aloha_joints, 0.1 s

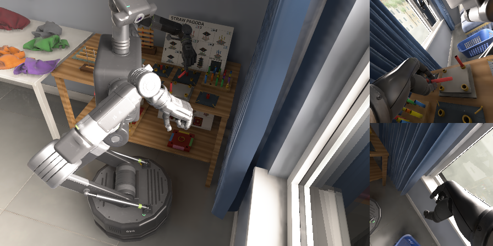R joints 80 121 -23 141 123 -82 28, 206 -336 1129, 0 0 -100, 100 9 0, 23, tips 15 20 125, 15 73 125, 7 44 74, -10 40 66, -22 39 59. L joints 29 88 -40 95 148 -72 -98, 346 365 882, 3 -37 -93, -7 93 -37, 1, tips 15 -34 124, 16 -57 126, 7 -44 68, -10 -41 60, -22 -40 55. Torso joints 249. Base. Camera 105 -950 1757, 14 70 -70, 99 -12 8
[0.502, 1.530, -0.704, 1.662, 2.581, -1.259, -1.718, 0.01, 0.015, -0.034, 0.124, 0.016, -0.057, 0.126, 0.007, -0.044, 0.068, -0.010, -0.041, 0.060, -0.022, -0.040, 0.055, 1.397, 2.116, -0.397, 2.456, 2.141, -1.431, 0.493, 0.24, 0.015, 0.020, 0.125, 0.015, 0.073, 0.125, 0.007, 0.044, 0.074, -0.010, 0.040, 0.066, -0.022, 0.039, 0.059, 0.249, 0.000, 0.000, 0.000]

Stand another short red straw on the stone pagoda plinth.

[0.493, 1.585, -0.698, 1.708, 2.619, -1.233, -1.872, 0.00, 0.016, -0.040, 0.122, 0.017, -0.052, 0.124, 0.007, -0.044, 0.068, -0.010, -0.042, 0.060, -0.021, -0.040, 0.055, 1.397, 2.116, -0.397, 2.456, 2.141, -1.431, 0.493, 0.24, 0.015, 0.020, 0.125, 0.015, 0.074, 0.125, 0.007, 0.044, 0.074, -0.010, 0.040, 0.066, -0.021, 0.039, 0.059, 0.249, 0.000, 0.000, 0.000]
